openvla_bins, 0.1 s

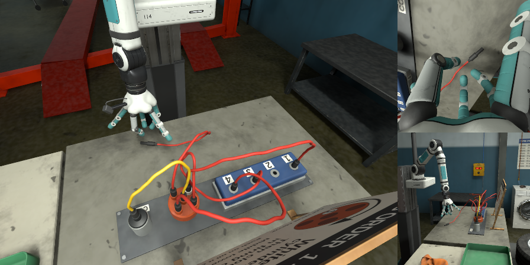R -191 -15 686, -1 77 64, 27 -61 74, 32, tips 0 -24 147, 112 -36 130, 14 20 147, -14 20 146, -108 -35 134. Base. Camera 637, 2 -66 -75

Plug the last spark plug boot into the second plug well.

128 127 134 135 118 126 51 128 128 128 128 128 128 128 128 128 128 128 128 128 128 128 128 128 128
